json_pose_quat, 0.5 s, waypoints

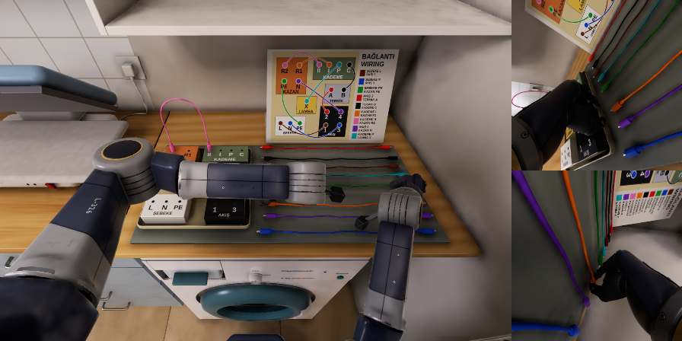R 471 -440 922, 0 -79 -61, 100 0 1, 0, tips 15 37 124, 17 59 127, 7 43 71, -10 40 63, -21 39 57. L 467 -19 957, 1 38 -93, -100 0 -1, 12, tips 15 -28 125, 15 -66 126, 6 -43 74, -10 -41 66, -21 -39 59. Base. Head 0 48. Camera 112 0 1454, 67 0 -75, 0 -100 0
{"right": {"position": [0.471, -0.440, 0.922], "rotation": [0.313, 0.637, 0.633, -0.309], "gripper": 0.000, "thumb": [0.015, 0.037, 0.124], "index": [0.017, 0.059, 0.127], "middle": [0.007, 0.043, 0.071], "ring": [-0.010, 0.040, 0.063], "little": [-0.021, 0.039, 0.057]}, "left": {"position": [0.467, -0.019, 0.957], "rotation": [0.137, -0.695, 0.693, 0.133], "gripper": 0.012, "thumb": [0.015, -0.028, 0.125], "index": [0.015, -0.066, 0.126], "middle": [0.006, -0.043, 0.074], "ring": [-0.010, -0.041, 0.066], "little": [-0.021, -0.039, 0.059]}, "base": [0.000, 0.000, 0.000], "head": [0.000, 0.839]}

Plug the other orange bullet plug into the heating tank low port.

{"right": {"position": [0.469, -0.438, 0.931], "rotation": [0.278, 0.651, 0.649, -0.278], "thumb": [0.018, 0.049, 0.120], "index": [0.019, 0.041, 0.121], "middle": [0.007, 0.043, 0.066], "ring": [-0.010, 0.040, 0.059], "little": [-0.021, 0.040, 0.053]}, "left": {"position": [0.472, -0.040, 0.959], "index": [0.015, -0.065, 0.125], "middle": [0.006, -0.044, 0.074], "little": [-0.022, -0.039, 0.059]}}
